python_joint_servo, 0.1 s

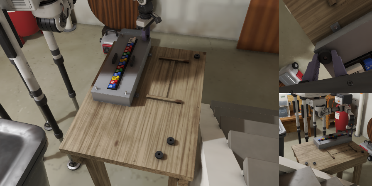R joints -81 96 90 117 85 87 -8, 646 166 80, 0 0 -100, -46 -89 0, 27. Torso joints 602. Base. Camera 711 -937 856, -7 67 -74, 100 7 -4
arm.servo_j([-1.406, 1.672, 1.578, 2.034, 1.485, 1.517, -0.144])
arm.gripper.move(0.027)
torso.move(0.602)
base.move(0.000, 0.000, 0.000)

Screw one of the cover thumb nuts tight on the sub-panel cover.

arm.servo_j([-1.406, 1.660, 1.570, 2.039, 1.494, 1.525, 0.373])
arm.gripper.move(0.024)
